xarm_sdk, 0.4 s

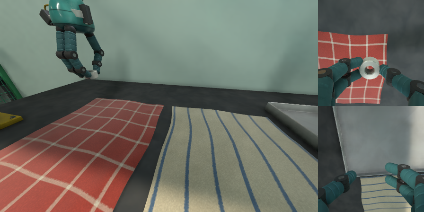R 425 -321 209, 0 -1 -100, -100 2 0, 46, tips 0 -33 145, 12 31 147, -12 31 147. L 436 282 110, 0 0 -100, 100 0 0, 25, tips 0 21 145, 12 -21 146, -12 -22 146. Base. Head 14 29. Camera 187 22 163, 85 22 -48, 24 -97 0
right.set_servo_cartesian([425.3, -321.3, 209.2, 179.8, -0.3, -91.1])
right.set_gripper_position(313)
right.move_thumb(0.0, -32.6, 145.3)
right.move_index(11.5, 30.9, 146.6)
right.move_middle(-11.5, 30.9, 146.6)
left.set_servo_cartesian([436.4, 281.9, 109.6, 179.7, 0.0, 90.1])
left.set_gripper_position(170)
left.move_thumb(0.0, 21.0, 144.7)
left.move_index(11.5, -21.0, 146.2)
left.move_middle(-11.5, -21.6, 146.4)
base.move(0.0, 0.0, 0.0)
head.move(14.2, 28.5)

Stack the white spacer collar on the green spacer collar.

right.set_servo_cartesian([425.2, -321.3, 209.6, 179.9, -0.4, -91.1])
right.set_gripper_position(317)
right.move_thumb(0.0, -32.8, 145.3)
right.move_index(11.5, 31.1, 146.7)
right.move_middle(-11.5, 31.6, 146.7)
left.set_servo_cartesian([357.5, 369.6, 133.2, 180.0, 0.0, 90.0])
left.set_gripper_position(73)
left.move_thumb(0.0, 7.4, 139.8)
left.move_index(11.5, -9.4, 142.4)
left.move_middle(-11.5, -10.7, 142.8)
base.move(-0.2, 0.2, 0.0)
